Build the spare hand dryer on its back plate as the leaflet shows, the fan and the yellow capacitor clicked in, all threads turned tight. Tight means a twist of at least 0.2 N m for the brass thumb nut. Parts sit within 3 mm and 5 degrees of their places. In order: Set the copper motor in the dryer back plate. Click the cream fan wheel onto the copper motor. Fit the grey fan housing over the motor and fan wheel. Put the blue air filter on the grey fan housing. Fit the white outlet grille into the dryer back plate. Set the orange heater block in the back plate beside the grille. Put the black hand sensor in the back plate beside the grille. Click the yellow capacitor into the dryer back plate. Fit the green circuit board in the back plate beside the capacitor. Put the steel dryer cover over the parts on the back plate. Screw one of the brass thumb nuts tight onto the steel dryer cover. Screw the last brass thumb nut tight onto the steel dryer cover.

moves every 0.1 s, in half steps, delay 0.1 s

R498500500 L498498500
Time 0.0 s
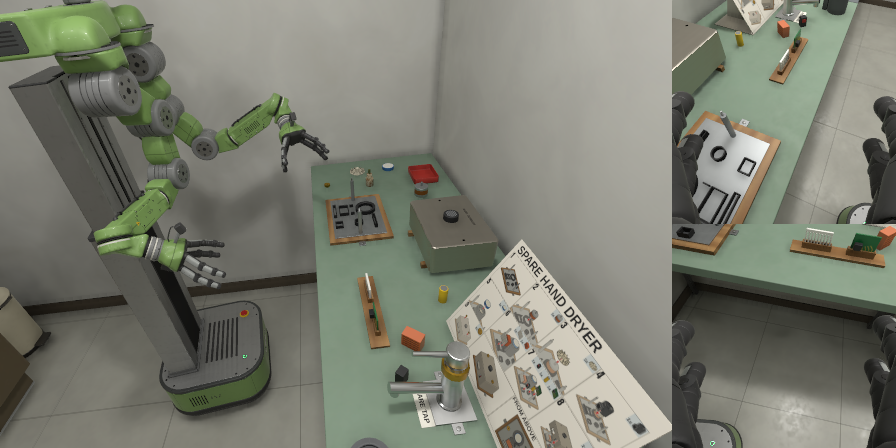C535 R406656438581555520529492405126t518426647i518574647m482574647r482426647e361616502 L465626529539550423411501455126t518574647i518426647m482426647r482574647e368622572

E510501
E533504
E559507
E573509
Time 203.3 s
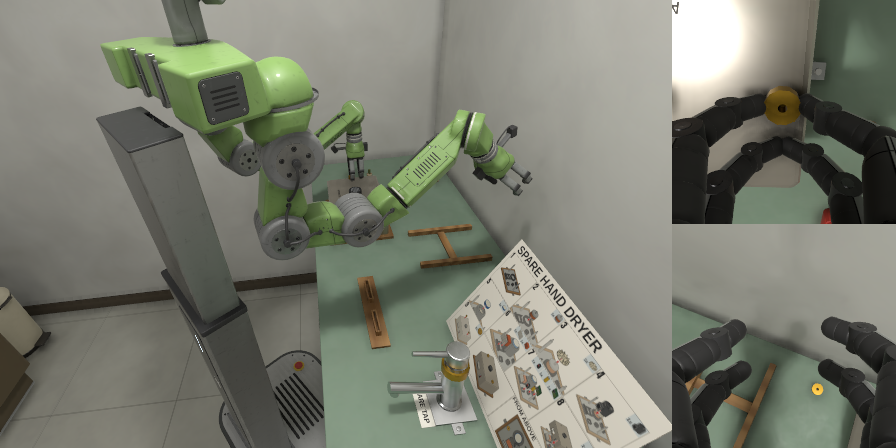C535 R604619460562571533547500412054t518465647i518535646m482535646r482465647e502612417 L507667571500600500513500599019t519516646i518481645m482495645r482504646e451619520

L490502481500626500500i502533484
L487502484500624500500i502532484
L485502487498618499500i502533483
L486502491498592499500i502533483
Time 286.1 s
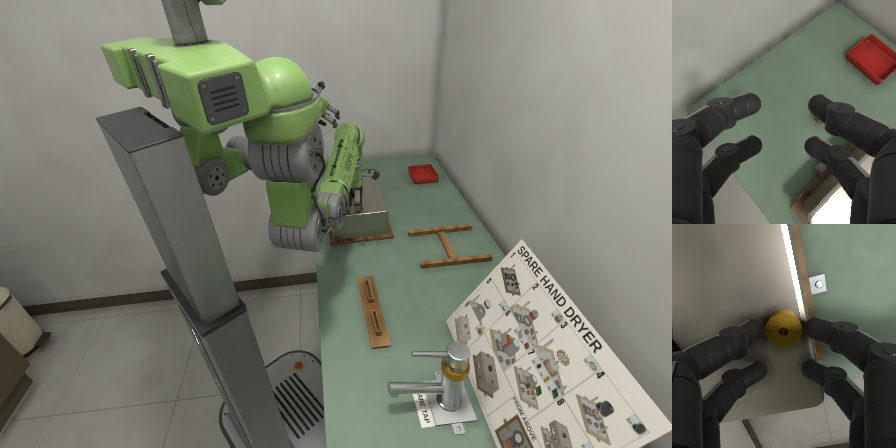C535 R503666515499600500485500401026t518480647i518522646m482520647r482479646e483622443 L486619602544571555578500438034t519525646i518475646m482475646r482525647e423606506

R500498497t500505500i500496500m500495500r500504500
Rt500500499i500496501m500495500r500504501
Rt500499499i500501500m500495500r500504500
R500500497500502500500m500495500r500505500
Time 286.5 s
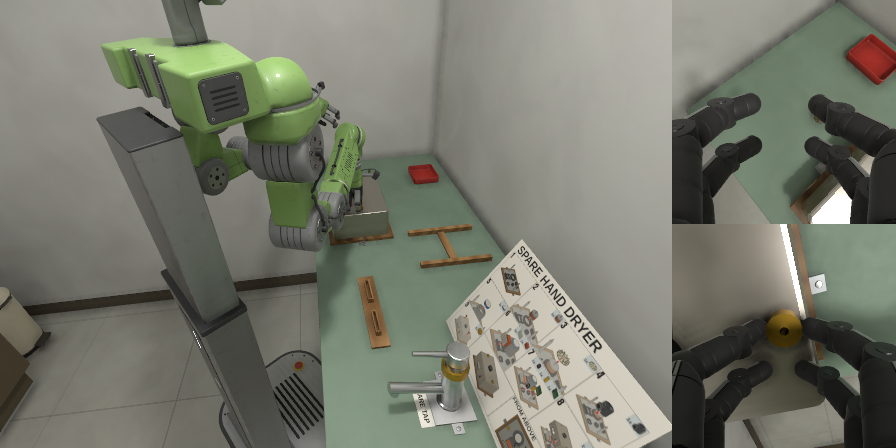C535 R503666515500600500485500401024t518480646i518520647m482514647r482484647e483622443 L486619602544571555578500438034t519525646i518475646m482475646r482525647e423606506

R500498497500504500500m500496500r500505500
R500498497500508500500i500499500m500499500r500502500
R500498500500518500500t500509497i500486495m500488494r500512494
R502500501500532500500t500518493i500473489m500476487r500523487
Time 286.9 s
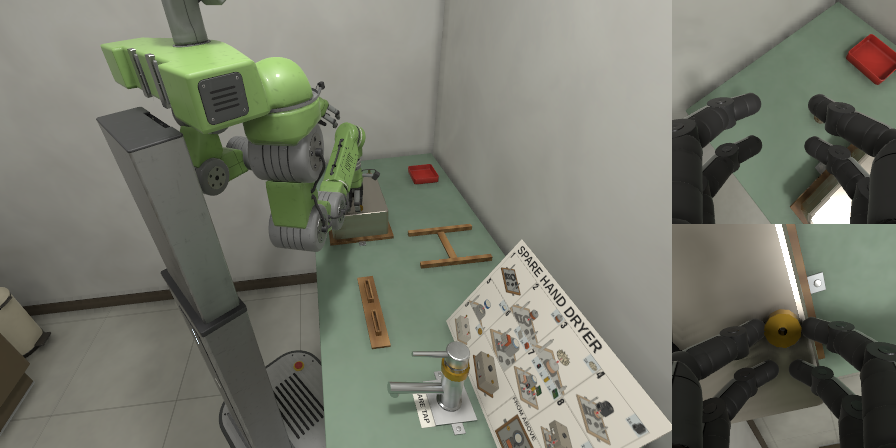C535 R503666515500600499480499402024t518480646i518520646m482511646r482488646e483622443 L486619602544571555578500438034t519525646i518475646m482475646r482525647e423606506

R503498505500550500500t500524489i500466483m500470481r500529482
R505498507500570500500m500474484r500525485
R508498509500594500500t500524489i500467483r500525485
R514498509501612498500
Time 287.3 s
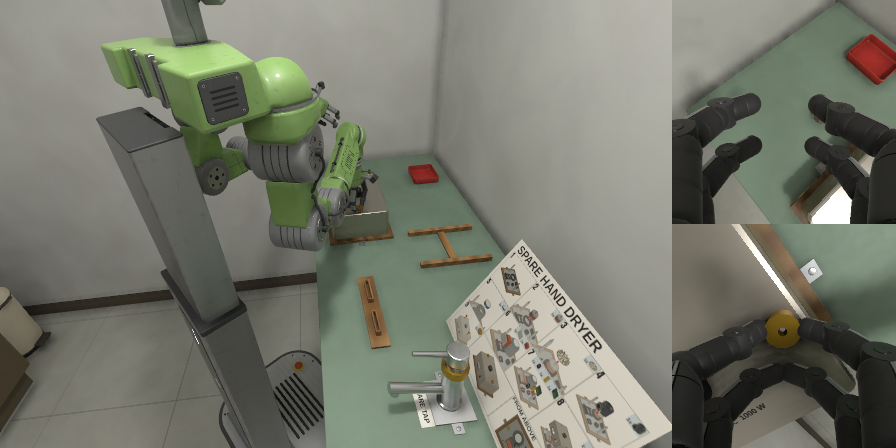C535 R503667517499600499442499419019t518482646i518517645m482504643r482494643e483620444 L486619602544571555578500438034t519525646i518475646m482475646r482525647e423606506

R516498508501620498500
R517498504500622500500
R518498500500622500500
R519498495498624499500
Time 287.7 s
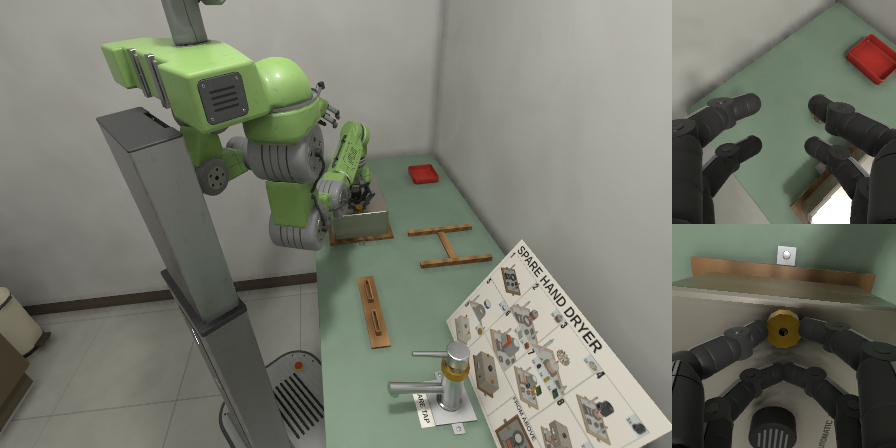C535 R507667519499600500400499492019t518483646i518517646m482504643r482494643e484615446 L486619602544571555578500438034t519525646i518475646m482475646r482525647e423606506

R518498491498622499500
R516498487500622500500e505488494
R514498483501624498500e503492490
R511498481498624499500
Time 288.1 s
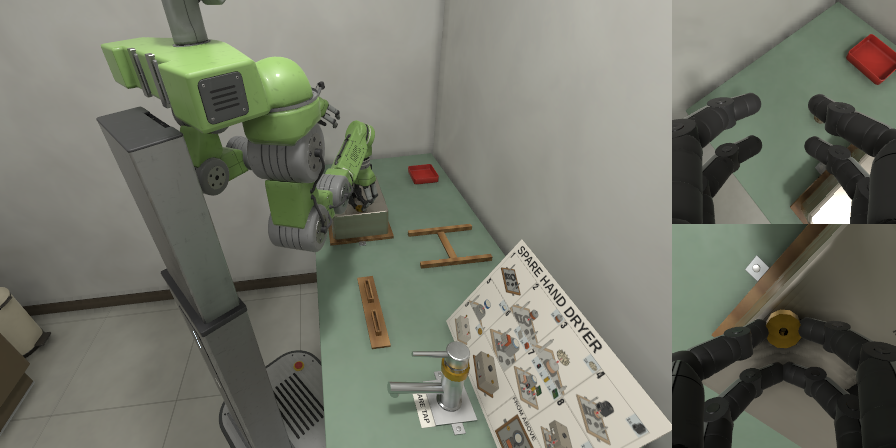C535 R510667517499600500431499572019t518483646i518518646m482504643r482494643e486611445 L486619602544571555578500438034t519525646i518475646m482475646r482525647e423606506

R507498479498622499500
R502498478500622500500
R498498477500622500500
R495498478500622500500e494496485
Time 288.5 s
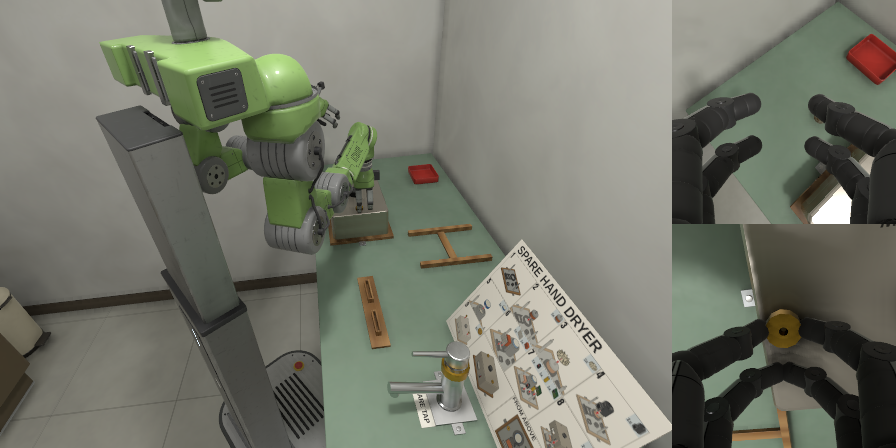C535 R511667513499600500524500597019t518483646i518518646m482504643r482494643e485607441 L486619602544571555578500438034t519525646i518475646m482475646r482525647e423605506

R491498480498622499500e495508488
R487498484498622499500e493510489
R485498487500622500500e494508492
R483498489500624500500e495506491
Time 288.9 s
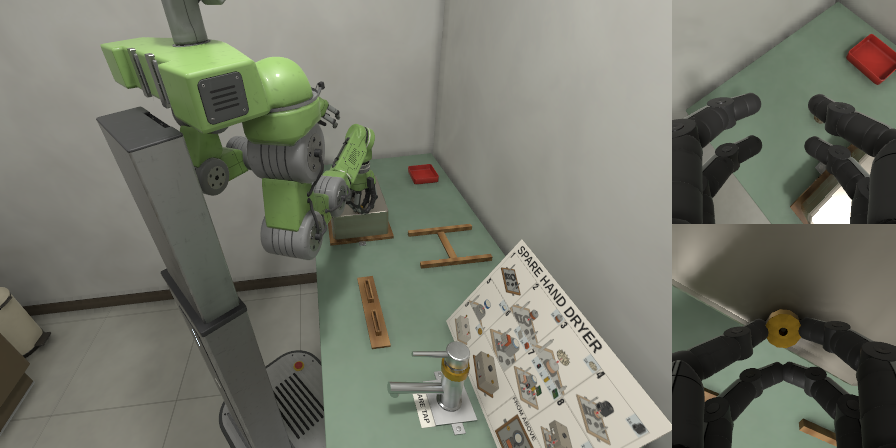C535 R509667510500600500590500544019t518483646i518517646m482504643r482494643e483609438 L486619602544571555578500438034t519525646i518475646m482475646r482525647e423606506

R482498493500624500500e494504495
R481498497500622500500e494500501
R482498503500624500500e496494505
R483498504500618500500e496498507
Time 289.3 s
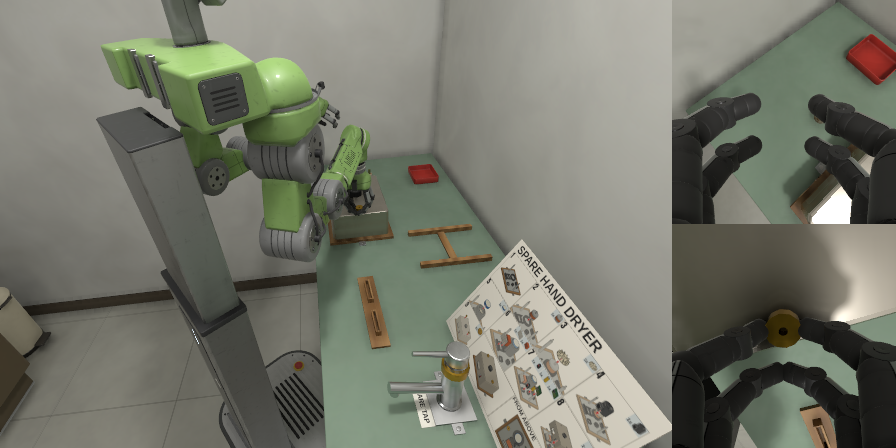C535 R506667510500600500595500467019t518483646i518517646m482504643r482494643e482609437 L486619602544571555578500438034t519525646i518475646m482475646r482525647e423606506

R489498504500582500500e499502507
R494498501500544500500
R498498499500518500500
hold
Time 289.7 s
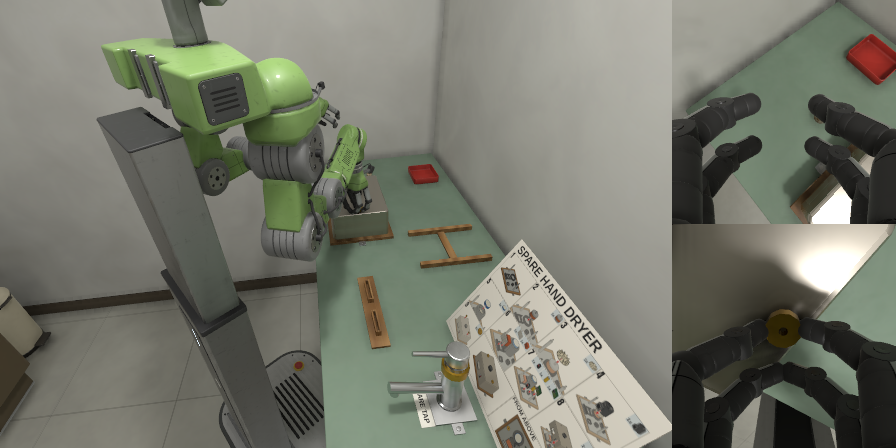C535 R504667511500600499566500425019t518483646i518517646m482504643r482494643e482609438 L486619602544571555578500438034t519525646i518475646m482475646r482525647e423606506

hold
Rt500518493i499474488m500480489r500520490
R501498496500498500500t500506498i500491497m500493497r500507497
Rt500499500i500501500m500501500r500499500
R500498497502496501500
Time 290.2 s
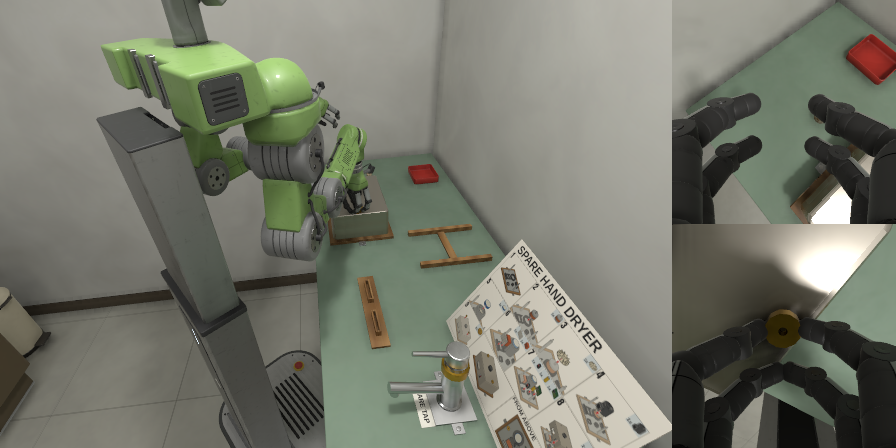C535 R504667511500600499566500425020t518481646i518518646m482505644r482493644e482609438 L486619602544571555578500438034t519525646i518475646m482475646r482525647e423606506

R501498496502492501500t500499499i500502500m500501499r500499499
R501498496500484500500t500499500i500502500m500502500r500498500
R502498494500468500500t500495500i500505500m500507501r500492501
R506496492500452500500t500493500i500505500m500515502r500487502
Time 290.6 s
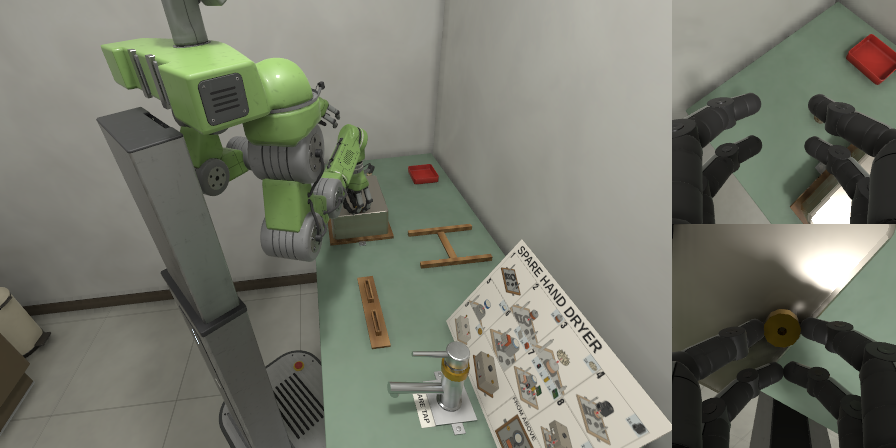C535 R504666511499600500573500431025t518479646i518520646m482507644r482491643e482609437 L486619602544571555578500438034t519525646i518475646m482475646r482525647e423606506

R510496490500430500500t500495500m500515502r500487502
R512494492502412501500t500500501m500511502r500491502
R515496494502396501500t500502500m500506501
R517498496500384500500r500497501
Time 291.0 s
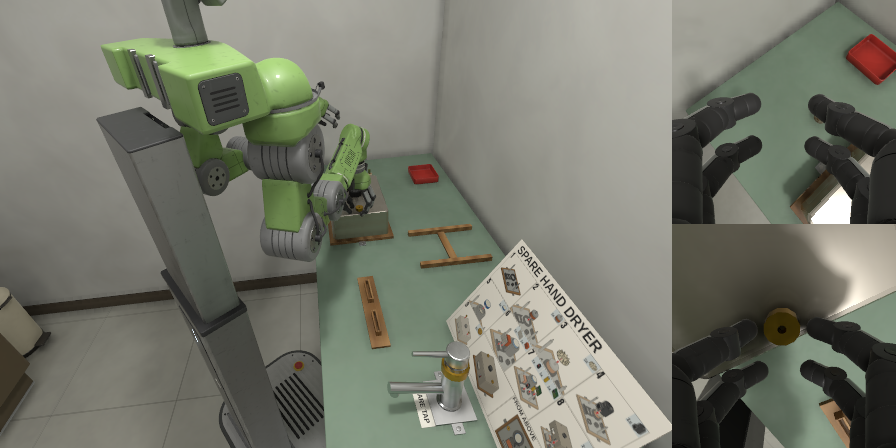C535 R506666510499600500595501470035t518474646i518525646m482522646r482478646e482611437 L486619602544571555578500438034t519525646i518475646m482475646r482525647e423606506

R517500501500378500500
R517500504502378501500
R515498510502378501500
R512498510503378500500
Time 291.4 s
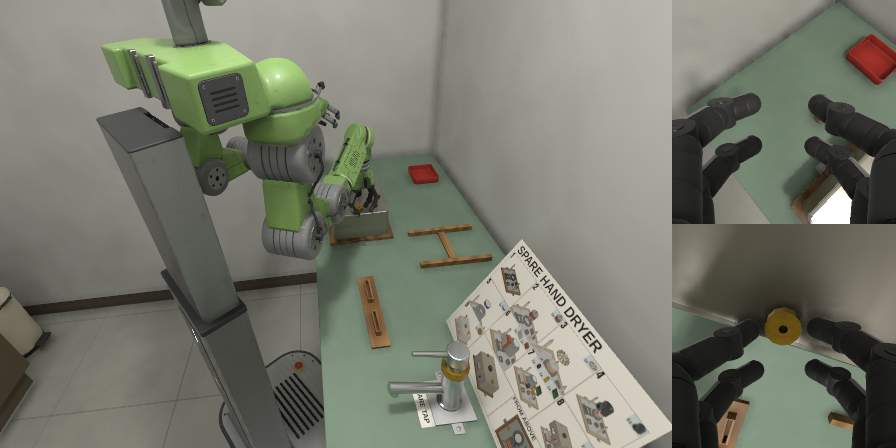C535 R510666511499600499579501562033t518475646i518525646m482524646r482475647e485614440 L486619602544571555578500438034t519525646i518475646m482475646r482525647e423606506

R508498512502378501500
R504500514500378500500
R502498517501376498500
R496498517502376501500
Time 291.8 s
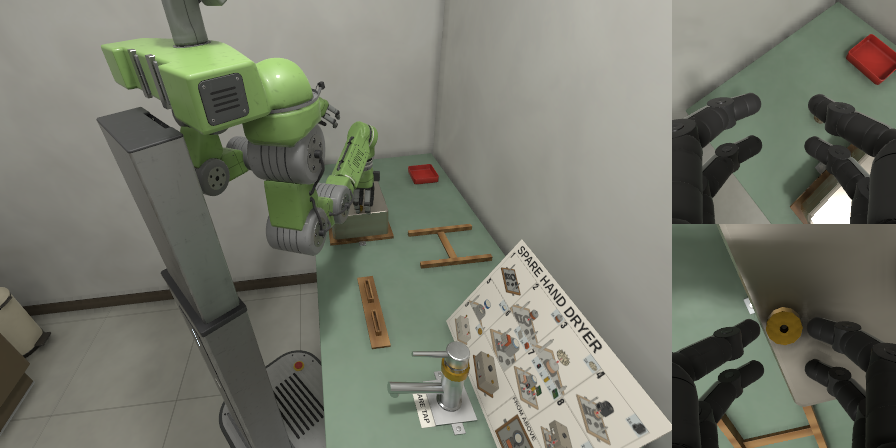C535 R512666514499600499513501599033t518475646i518525646m482524646r482475647e486616442 L486619602544571555578500438034t519525646i518475646m482475646r482525647e423606506

R492498516502378501500
R490498512500378500500
R487498510500378500500
R484498507502376501500
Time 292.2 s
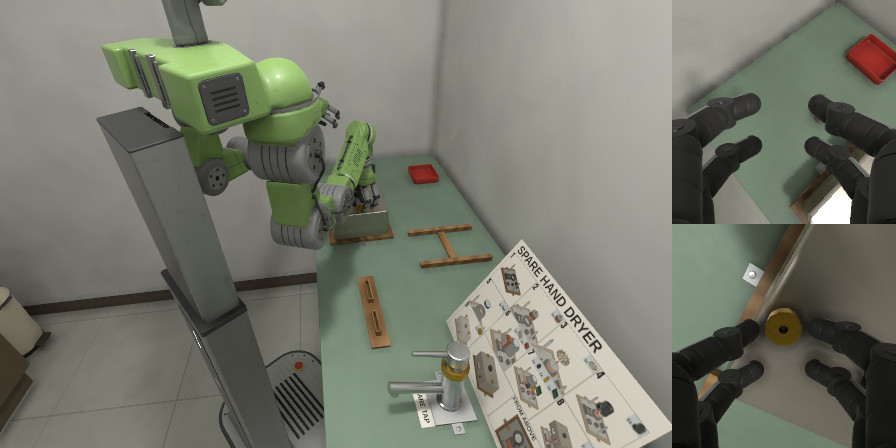C535 R510666517499600499431500572033t518475646i518525646m482524646r482475647e486619446 L486619602544571555578500438034t519525646i518475646m482475646r482525647e423606506

R482498503502378501500
R480500499502378501500
R481498495503378500500
R482498490502376501500
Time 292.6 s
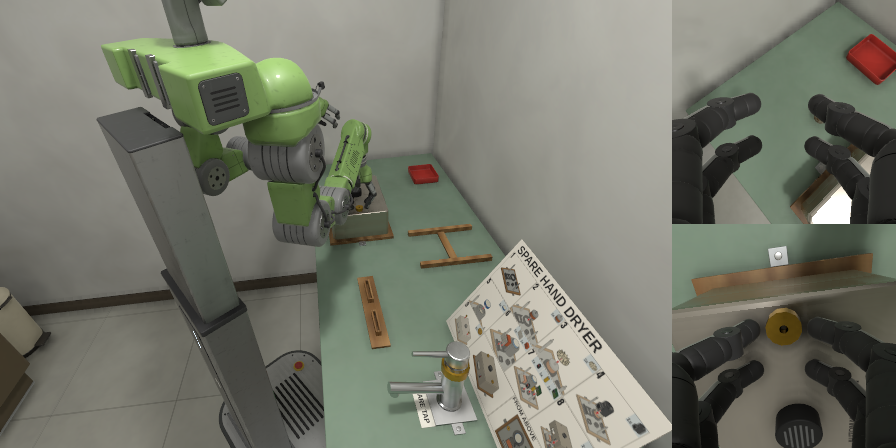C535 R507666519499600499400499492033t518475646i518525646m482524646r482475647e485622447 L486619602544571555578500438034t519525646i518475646m482475646r482525647e423606506

R484500484500378500500
R486502483500378500500
R490504481502380501500e495510488
R494502482502390501500e496502486
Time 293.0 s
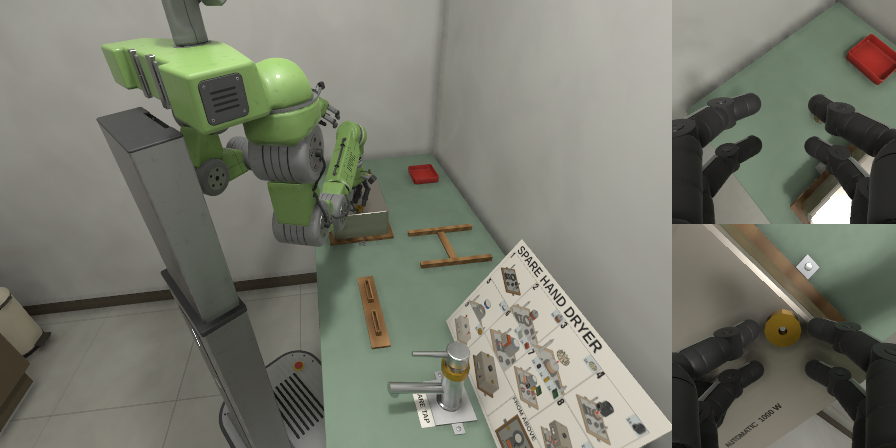C535 R503666517500600500444499417033t518475646i518525646m482524646r482475647e483626446 L486619602544571555578500438034t519525646i518475646m482475646r482525647e423606506

R497500487500430500500
hold
hold
hold
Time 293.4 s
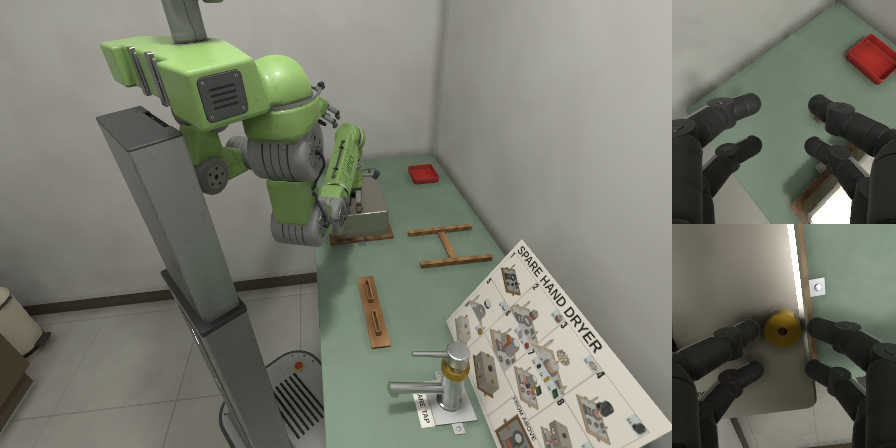C535 R503666514500600499493499400033t518475646i518525646m482524646r482475647e483626444 L486619602544571555578500438034t519525646i518475646m482475646r482525647e423606506

R500500497t500504500i500496500m500496500r500505500
hold
Rt500504500i500496500m500495500r500505500
R500498497503502500500t500504500i500496500m500495500r500505500
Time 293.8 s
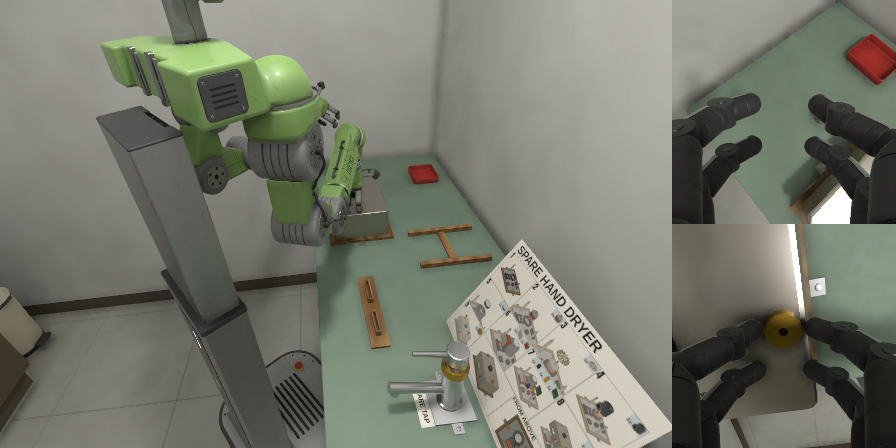C535 R503667515500600499493499400028t518478646i518522646m482522646r482478647e483626444 L486619602544571555578500438034t519525646i518475646m482475646r482525647e423606506

Rt500504500i500496500m500496500r500505500
Rt500499500i500496500m500496500r500505500
R500500497i500501500m500495500r500505500
R498500499500502500500r500505500
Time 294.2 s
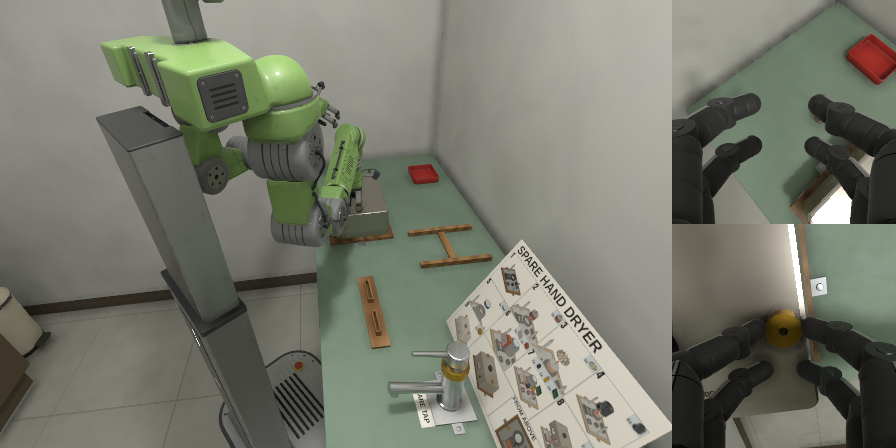C535 R503667515500600501492501400023t518480647i518520647m482517646r482484647e483626443 L486619602544571555578500438034t519525646i518475646m482475646r482525647e423606506

R498500499500504500500m500495500r500505500
R498498499500508500500t500504499i500494498m500495498r500505498
R500498500500518500500t500514496i500480493m500483492r500518492
R502498501500530500500t500522491i500468485m500473484r500528483
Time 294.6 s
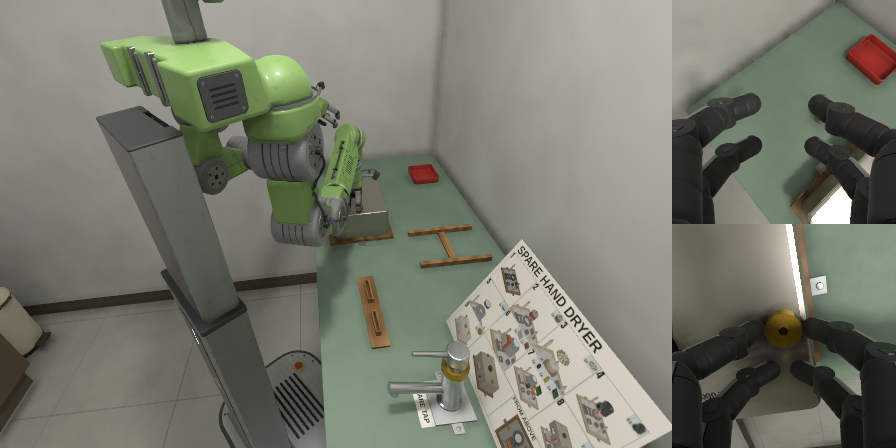C535 R502667515500600500488500401022t518481646i518519646m482510645r482491646e483626443 L486619602544571555578500438034t519525646i518475646m482475646r482525647e423606506

R503498505500550500500t500523489i500466482m500473483r500527482
R504498508500570500500t501524489i500465482m500473484r500526483
R508498509500594500500
R512498510500612500500
